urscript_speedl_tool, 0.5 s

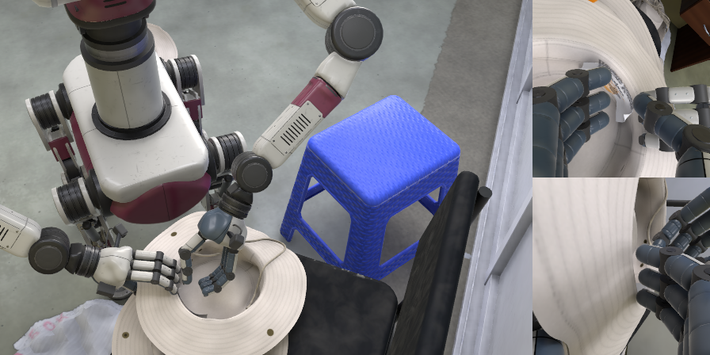R -184 1083 628, 88 47 -3, 47 -88 -2, 27, tips 0 -22 145, 23 22 146, 0 23 146, -23 20 146. L -120 1047 616, -44 64 -63, -86 -50 9, 19, tips 0 20 145, 23 -17 147, 0 -17 146, -23 -18 147. Camera 1651, 1 77 64, 100 -1 0

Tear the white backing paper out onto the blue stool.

speedl(in_tool([0.000, 0.000, 0.000, 0.00, 0.00, 0.00]), a=5) # right
rq_move(181) # right
set_thumb([0.000, 0.006, 0.000]) # right
set_index([0.000, -0.005, 0.002]) # right
set_middle([0.000, -0.003, 0.001]) # right
set_ring([0.000, -0.004, 0.002]) # right
speedl(in_tool([0.017, -0.005, -0.008, 0.18, -0.02, -0.69]), a=5) # left
rq_move(215) # left
set_thumb([0.000, 0.000, 0.000]) # left
set_index([0.000, 0.000, 0.000]) # left
set_middle([0.000, 0.000, 0.000]) # left
set_ring([0.000, 0.000, 0.000]) # left
